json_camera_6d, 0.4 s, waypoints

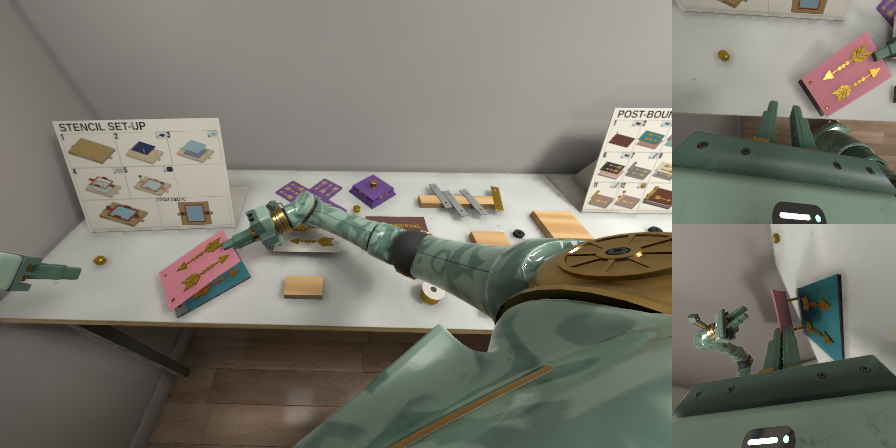R -258 53 583, -88 44 -17, 14 59 80, 1. L -478 84 423, 8 25 96, 98 13 -12, 19. Base. Head -34 47. Camera 538, 0 -68 -73
{"right": {"position": [-0.258, 0.053, 0.583], "rotation": [-0.447, -0.681, 0.580, 0.141, 0.586, 0.798], "gripper": 0.001}, "left": {"position": [-0.478, 0.084, 0.423], "rotation": [0.154, -0.958, 0.241, 0.985, 0.130, -0.115], "gripper": 0.019}, "base": [0.000, 0.000, 0.000], "head": [-0.600, 0.823]}

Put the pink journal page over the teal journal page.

{"right": {"position": [-0.246, 0.038, 0.582], "rotation": [-0.446, -0.680, 0.581, 0.116, 0.600, 0.791], "gripper": 0.000}, "left": {"position": [-0.478, 0.084, 0.423], "rotation": [0.155, -0.958, 0.241, 0.985, 0.130, -0.115], "gripper": 0.019}, "base": [0.000, 0.000, 0.000], "head": [-0.600, 0.823]}
